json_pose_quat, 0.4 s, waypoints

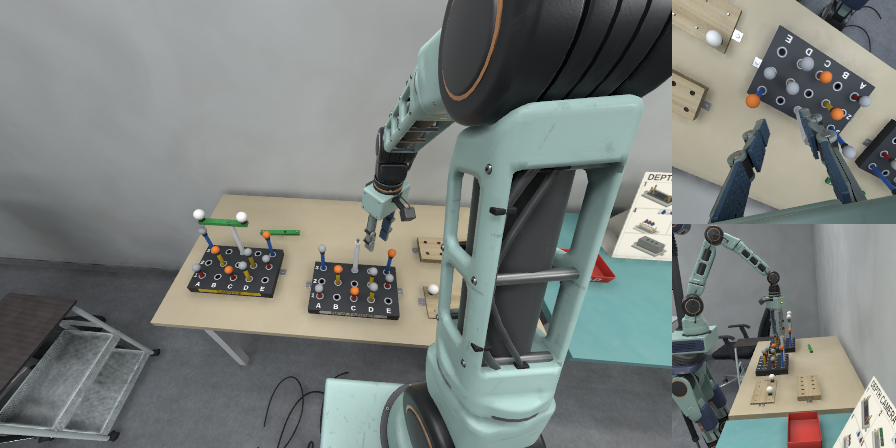R 445 58 218, 0 1 -100, -70 72 1, 45. Base. Camera -1 140 758, 67 5 -74, 7 -100 0
{"arm": {"position": [0.445, 0.058, 0.218], "rotation": [0.001, 0.377, -0.926, -0.003], "gripper": 0.045}, "base": [0.000, 0.000, 0.000]}

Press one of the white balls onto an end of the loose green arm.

{"arm": {"position": [0.429, -0.080, 0.169], "rotation": [0.003, 0.376, -0.926, -0.001]}}
